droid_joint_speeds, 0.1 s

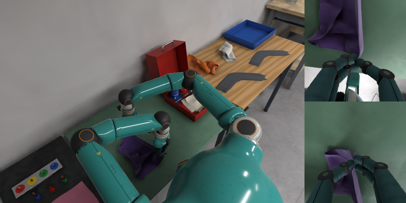R joints 112 42 -83 85 -82 83 -28, 530 -43 81, -1 1 -100, 8 -100 -1, 0, tips 0 -11 146, 12 4 147, -12 6 147. L joints 123 30 -87 114 -81 75 23, 326 -61 86, 0 0 -100, 9 -100 0, 0, tips 0 11 144, 12 -4 147, -12 1 144. Torso joints 425. Base. Camera -43 319 948, 53 -48 -70, -69 -73 -2

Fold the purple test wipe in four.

[0.15, 0.07, 0.01, -0.19, 0.13, 0.18, 0.41, 1.00, 0.000, 0.000, 0.000, 0.000, 0.000, 0.000, 0.000, 0.000, 0.000, 0.12, 0.40, 0.01, 0.04, 0.22, 0.04, -1.05, 1.00, 0.000, 0.000, 0.000, 0.000, 0.000, 0.000, 0.000, 0.000, 0.000, 0.002, 0.000, 0.000, 0.00]
